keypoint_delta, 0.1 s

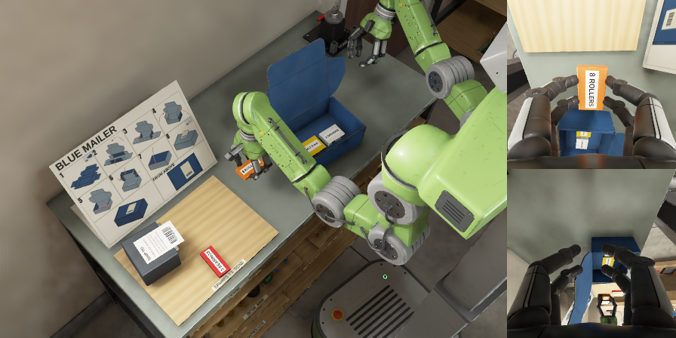R 335 1147 1184, -30 93 -22, 61 1 -80, 29, tips 18 -23 147, 18 23 146, -18 23 146, -18 -23 147. L -9 1212 819, -2 100 0, -68 -1 73, 36, tips 19 26 146, 18 -26 146, -18 -26 146, -18 26 146. Base. Camera 1338, 0 83 55, 100 0 0

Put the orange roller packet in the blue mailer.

R500500500497500504503500497t500500499i500501499m500500501r500500499 L559500539515501489493500510t500484495i500524492m500524492r500476492 B500500500
